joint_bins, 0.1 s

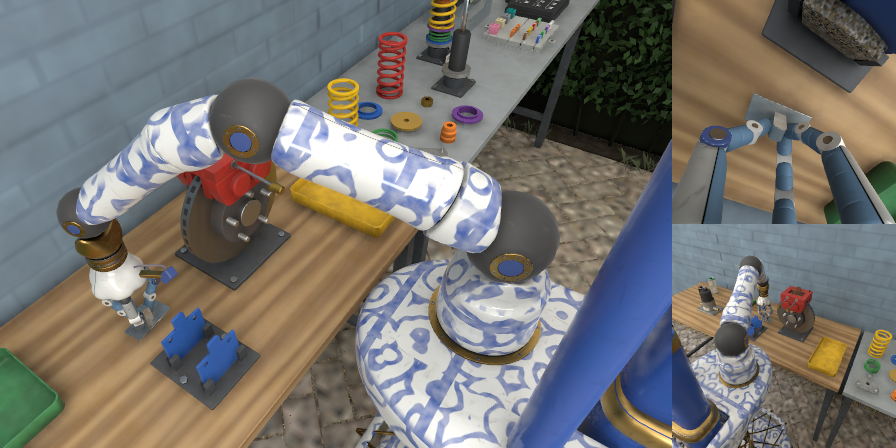R joints -22 62 4 67 -5 51 -63, 596 242 35, 0 0 -100, 0 100 0, 10, tips 0 -25 146, 8 3 146, -5 3 146. Torso joints 534. Base. Camera -11 470 780, 41 -58 -70, -83 -56 -2

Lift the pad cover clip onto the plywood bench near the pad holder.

128 128 128 128 128 128 128 22 128 127 128 128 128 128 128 128 128 128 128 128 128
